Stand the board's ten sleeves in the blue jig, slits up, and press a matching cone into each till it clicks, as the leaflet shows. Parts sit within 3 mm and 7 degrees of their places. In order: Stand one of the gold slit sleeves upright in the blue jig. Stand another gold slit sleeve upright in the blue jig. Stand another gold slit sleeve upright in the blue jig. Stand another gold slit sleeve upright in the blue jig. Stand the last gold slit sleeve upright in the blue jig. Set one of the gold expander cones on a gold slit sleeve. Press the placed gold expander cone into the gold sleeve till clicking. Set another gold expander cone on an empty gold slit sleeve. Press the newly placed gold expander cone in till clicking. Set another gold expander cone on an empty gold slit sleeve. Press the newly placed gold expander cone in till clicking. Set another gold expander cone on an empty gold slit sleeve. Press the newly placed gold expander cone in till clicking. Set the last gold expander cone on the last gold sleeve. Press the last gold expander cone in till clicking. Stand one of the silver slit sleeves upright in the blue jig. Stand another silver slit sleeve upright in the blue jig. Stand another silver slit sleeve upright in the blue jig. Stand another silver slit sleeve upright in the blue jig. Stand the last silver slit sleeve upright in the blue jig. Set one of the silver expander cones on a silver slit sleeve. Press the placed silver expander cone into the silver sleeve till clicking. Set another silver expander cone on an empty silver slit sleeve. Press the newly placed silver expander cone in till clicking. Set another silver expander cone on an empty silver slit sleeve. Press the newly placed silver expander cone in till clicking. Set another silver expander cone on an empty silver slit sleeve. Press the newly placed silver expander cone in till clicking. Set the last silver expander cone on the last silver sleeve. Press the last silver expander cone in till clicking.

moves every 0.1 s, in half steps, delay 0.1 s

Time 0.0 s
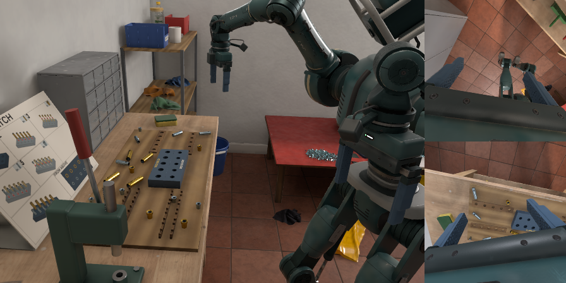C525 R505584559500600500537500407110e548510500 L564575369499600500463500593110e636533351

hold
R504500501501500499500
R519498509501502493500
R543496524505506483500
R573492539509512470500e490508502
R603482548513518457500e489510503
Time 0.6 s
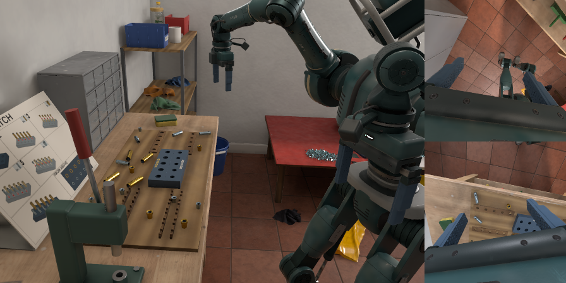C525 R511584562508600503535500406110e547511500 L564575369499600500463500593110e636533351

R629468553516524449500e485512505
R647448551518530440500e482516502
R655428542521536434500e479518502
R656410527521540432500e479520502
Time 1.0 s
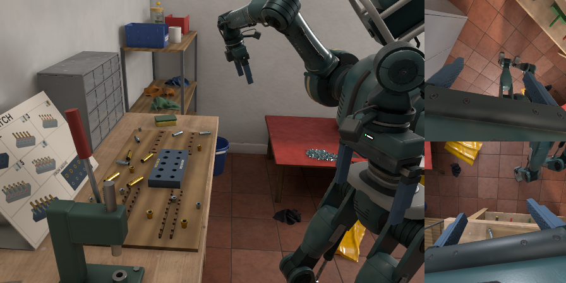C525 R535577571540591508520500402110e545513501 L564575369499600500463500593110e636533351

R647396510521544432500e479522502
R631388492522546433500e479522502
R610388477521544437500e480520503
R585396468520540444500e482518502
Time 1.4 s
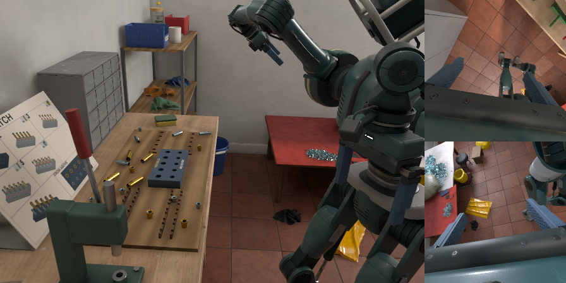C525 R567554573581558499488514402110e540517501 L564575369499600500463500593110e636533351

R563412466516534454500e484518502
R542434471513526466500e489514503
R524458481508518477500e493508502
R510480490
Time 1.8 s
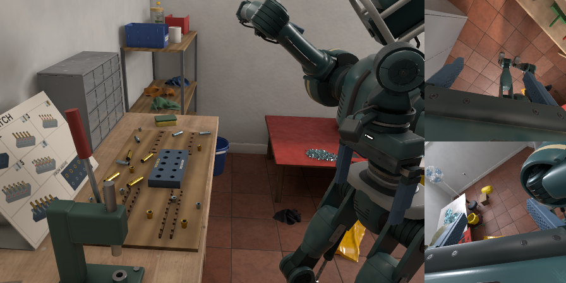C525 R578539567592535485474529408110e538519501 L564575369499600500463500593110e636533351

hold
hold
hold
hold
R504498501500502500500
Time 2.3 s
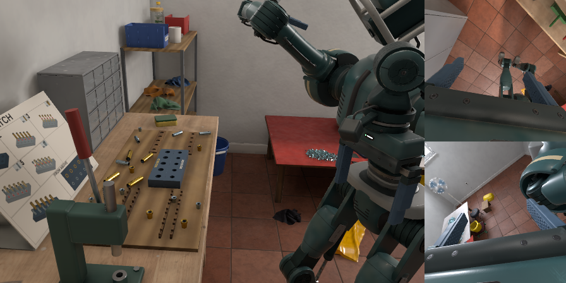C525 R580537566593531482472531409110e538520501 L564575369499600500463500593110e636533351

R510496501500506500500
R516494501501510499500
R521492501501514499500e488504522
R527488501500516500500e485504527
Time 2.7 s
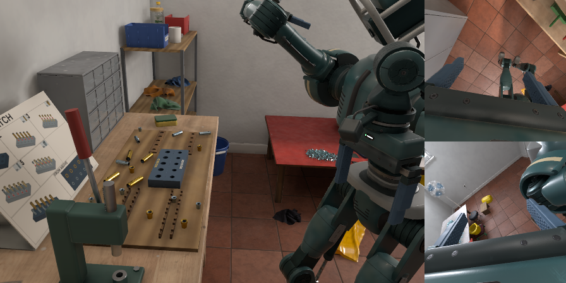C525 R583535566592531476466532411110e537519504 L564575369499600500463500593110e636533351

R531484499500520500500e485502533
R537482496501524499500e487500537
R541480492503528497500e484502543
R545478487503530497500e484504549
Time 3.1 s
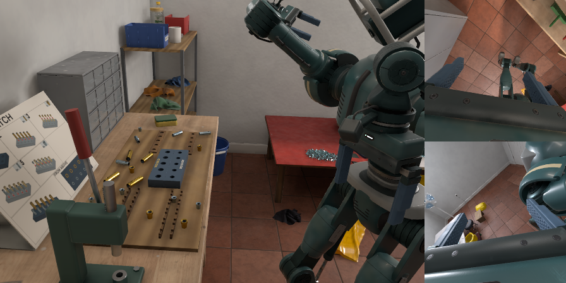C525 R589532566588531464454532417110e535520510 L564575369499600500463500593110e636533351

R546476480503534497500e483506553
R549474475503538497500e485508560
R547472468503540497500e485508566
R544470459503544494500e486512570
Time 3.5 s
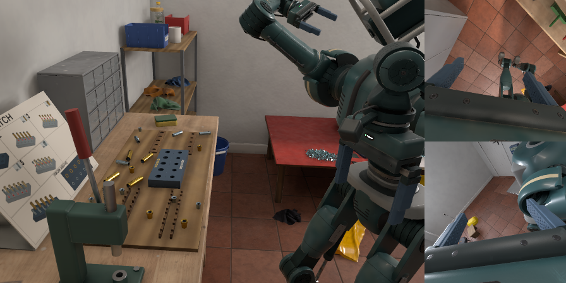C525 R600526560574531441433535435110e531521524 L564575369499600500463500593110e636533351

R538466451504546493500e489514572
R530466445505548491500e494518577
R519466439507550490500e497520579
R509466432507552490500e501524583
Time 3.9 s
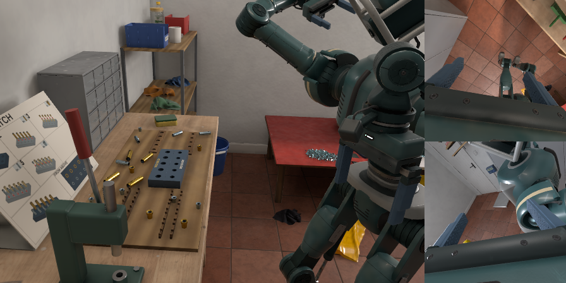C525 R606520551555530422419541458110e530523536 L564575369499600500463500593110e636533351

R497466428508554488500e505526588
R481470427510556487500e509528586
R464474427511558486500e514532587
R447478428512558484500e519538587
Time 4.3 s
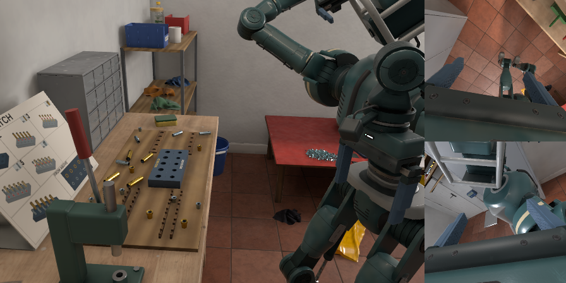C525 R603513534519534408414550501110e532530558 L564575369499600500463500593110e636533351

R430482434512556484500e525540584
R419488440514550485500e526538574
R409494442517542491500e524532559
R403500439521528501500e517524538
